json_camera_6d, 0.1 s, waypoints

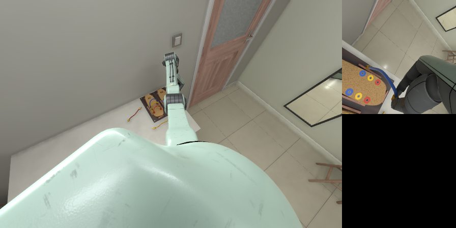R 17 -181 922, -33 78 53, 84 -1 54, 0, tips 18 43 149, 21 70 151, 8 54 76, -14 51 68. Base. Head 43 60. Camera 1721, 0 -50 -87
{"arm": {"position": [0.017, -0.181, 0.922], "rotation": [-0.426, -0.622, 0.658, 0.842, -0.007, 0.539], "gripper": 0.000, "thumb": [0.018, 0.043, 0.149], "index": [0.021, 0.070, 0.151], "middle": [0.008, 0.054, 0.076], "ring": [-0.014, 0.051, 0.068]}, "base": [0.000, 0.000, 0.000], "head": [0.743, 1.049]}

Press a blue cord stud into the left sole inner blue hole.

{"arm": {"position": [0.007, -0.183, 0.928], "rotation": [-0.097, -0.873, 0.477, 0.726, 0.266, 0.634], "gripper": 0.000, "thumb": [0.021, 0.064, 0.142], "index": [0.025, 0.048, 0.143], "middle": [0.008, 0.053, 0.076], "ring": [-0.014, 0.051, 0.068]}, "base": [0.000, 0.000, -0.001], "head": [0.735, 1.048]}
